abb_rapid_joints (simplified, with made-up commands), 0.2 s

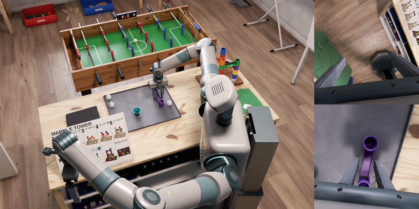R joints 84 95 -114 98 -94 60 73, 358 -681 30, 0 0 -100, -93 -37 0, 43. L joints 130 36 -113 81 121 -98 41, 629 271 500, 0 0 -100, 0 -100 0, 128. Torso joints 737. Base. Camera 295 916 1610, 3 -70 -72, -100 -3 -2
T_ROB_R: MoveAbsJ [83.8,95.0,-114.0,98.2,-94.1,59.8,72.8], v10, fine, tool0;
T_ROB_R: g_MoveTo 43.3;
T_ROB_L: MoveAbsJ [130.3,36.2,-112.8,81.3,120.8,-97.8,40.8], v10, fine, tool0;
T_ROB_L: g_MoveTo 128.0;
Set_torso [737.2];
Set_base [0.0,0.0,0.0];

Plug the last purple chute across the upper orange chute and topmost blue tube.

T_ROB_R: MoveAbsJ [83.6,94.7,-114.2,97.8,-93.9,59.4,72.6], v20, fine, tool0;
T_ROB_R: g_MoveTo 3.3;
Set_base [-0.1,0.0,0.0];
